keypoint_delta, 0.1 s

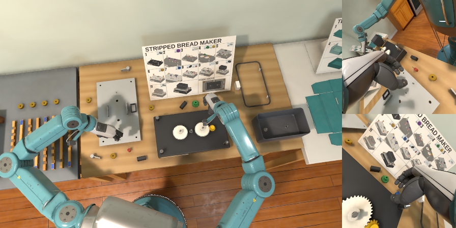R 173 1097 397, -2 100 -2, -22 1 97, 30, tips 15 25 124, 24 69 125, 6 69 125. L -262 1052 247, 0 100 0, -99 0 11, 26, tips 15 -27 124, 24 -67 126, 7 -68 125. Base. Camera 1195, 0 95 32, 100 0 0

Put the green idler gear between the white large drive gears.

R471513539504500507506500498t500501500i500500500m500500500 L500500500504500499495500500t500500500i500500500m500500500 B500500500
